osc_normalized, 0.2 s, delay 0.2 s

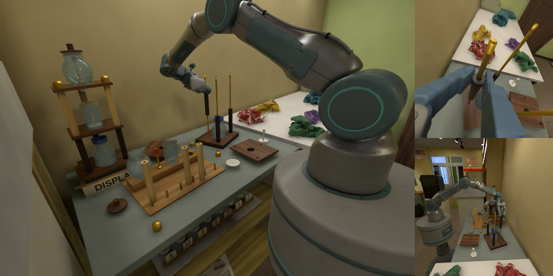R 737 94 272, 27 -78 -56, -95 -32 0, 20. Base. Camera -227 411 453, 87 -27 -41, -32 -95 -6

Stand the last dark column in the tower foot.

[0.000, 0.000, -0.220, 0.000, 0.000, 0.000, 0.76, 0.000, 0.000, 0.000]
